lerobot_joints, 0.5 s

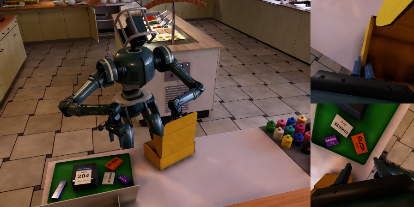R joints 42 64 -41 113 74 -101 111, 401 -338 905, -1 -1 -100, -95 -30 1, 65. L joints 54 22 -73 100 34 -89 70, 490 52 827, 42 1 -91, 1 -100 0, 9. Torso joints 386. Base. Camera 1459 -754 1790, -73 46 -50, 54 84 -2
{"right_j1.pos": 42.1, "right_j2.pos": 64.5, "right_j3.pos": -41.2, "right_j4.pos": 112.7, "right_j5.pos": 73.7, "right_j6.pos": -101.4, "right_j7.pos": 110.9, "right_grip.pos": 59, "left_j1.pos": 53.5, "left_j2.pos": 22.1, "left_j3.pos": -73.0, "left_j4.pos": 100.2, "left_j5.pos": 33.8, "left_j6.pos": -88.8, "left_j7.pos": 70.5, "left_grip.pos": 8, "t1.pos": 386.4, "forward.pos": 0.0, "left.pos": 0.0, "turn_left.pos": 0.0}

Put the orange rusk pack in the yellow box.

{"right_j1.pos": 42.1, "right_j2.pos": 64.4, "right_j3.pos": -41.2, "right_j4.pos": 112.8, "right_j5.pos": 73.7, "right_j6.pos": -101.5, "right_j7.pos": 111.0, "right_grip.pos": 59, "left_j1.pos": 53.5, "left_j2.pos": 22.3, "left_j3.pos": -72.9, "left_j4.pos": 100.5, "left_j5.pos": 33.8, "left_j6.pos": -88.6, "left_j7.pos": 70.6, "left_grip.pos": 0, "t1.pos": 386.5, "forward.pos": -3.7, "left.pos": -51.5, "turn_left.pos": 3.3}
